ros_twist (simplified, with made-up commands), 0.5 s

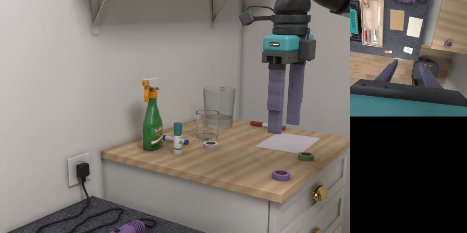R 494 404 208, 1 0 -100, 0 -100 0, 76. Camera 168 1203 408, 58 -79 -22, -81 -59 0

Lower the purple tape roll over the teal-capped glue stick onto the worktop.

twist: {linear: {x: 0.070, y: -0.169, z: -0.146}, angular: {x: 0.00, y: -0.01, z: 0.00}}
gripper: {position: 0.068}
